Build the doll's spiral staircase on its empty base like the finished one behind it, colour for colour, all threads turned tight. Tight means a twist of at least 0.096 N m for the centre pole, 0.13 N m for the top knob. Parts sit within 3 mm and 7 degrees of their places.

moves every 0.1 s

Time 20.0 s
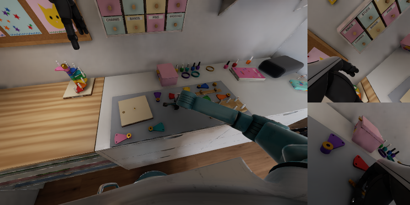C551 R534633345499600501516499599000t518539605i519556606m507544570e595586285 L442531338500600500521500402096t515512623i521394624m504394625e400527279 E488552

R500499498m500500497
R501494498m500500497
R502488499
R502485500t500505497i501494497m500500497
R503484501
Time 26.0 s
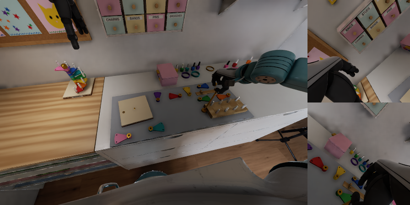C551 R572586338500600507493493600009t518530607i518564608m506544575e631535263 L442531338500600500521500402096t515512623i521394624m504394625e400527279 E488552

hold
R500494500
R500486500
R500475500
R500467500
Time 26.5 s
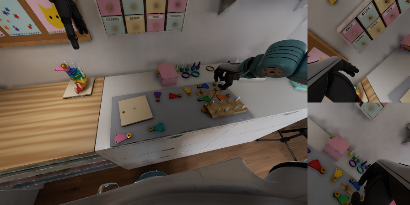C551 R573579338500600507494493600009t518530607i518564608m506544575e631534263 L442531338500600500521500402096t515512623i521394624m504394625e400527279 E488552

R500462500
R500463500
R500470500
R500480500
R500490500
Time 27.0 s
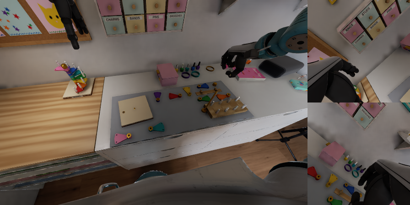C551 R572564338500600507493493600009t518530607i518564608m506544575e630538267 L442531338500600500521500402096t515512623i521394624m504394625e400527279 E488552

R500497500
hold
hold
R500500501
R497501503499497500500
R492502507498491500500
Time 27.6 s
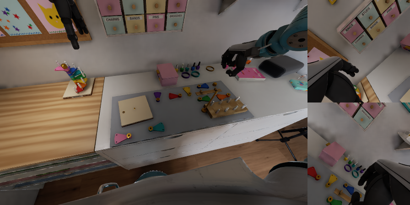C551 R572563339500600507492493599009t518530607i518564608m506544575e629541269 L442531338500600500521500402096t515512623i521394624m504394625e400527279 E488552

R485502510497485500500
R478501513496481500500
R473500513497478499500
R471499511498477499500
R474498508499480499500
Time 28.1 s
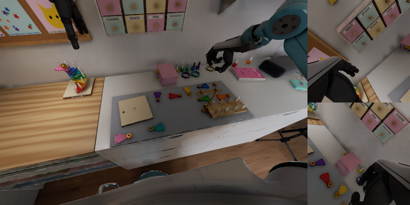C551 R560563344499600501458499591009t518530607i518564608m506544575e620552283 L442531338500600500521500402096t515512623i521394624m504394625e400527279 E488552

R481498505499486499500e483511519
R491499502500493500500
hold
hold
hold
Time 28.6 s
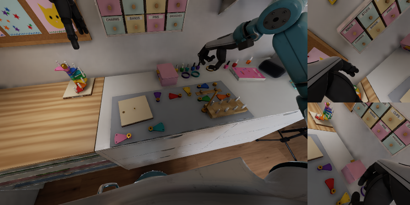C551 R555563346500600500446500584009t518530607i518564608m506544575e615555288 L442531338500600500521500402096t515512623i521394624m504394625e400527279 E488552

R509501496500504500500
R518502491501508500500
R527508486502514501500
R532514484502519501500
R530519484502521501500
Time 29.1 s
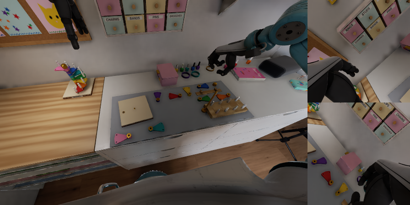C551 R564565341499600502460498592009t518530607i518564608m506544575e626549274 L442531338500600500521500402096t515512623i521394624m504394625e400527279 E488552

R522523488502520501500e522428453
R517526490502518500500e509430467
R513528492502514500500
R510528495502510501500
R506526497
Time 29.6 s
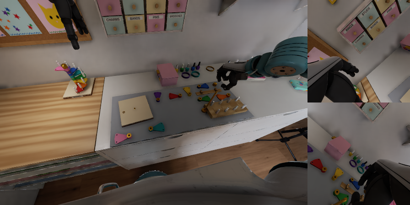C551 R575580336500600507492493599009t518530607i518564608m506544575e631524259 L442531338500600500521500402096t515512623i521394624m504394625e400527279 E488552

R503521498500502500500
R501514499
R500507500
hold
hold
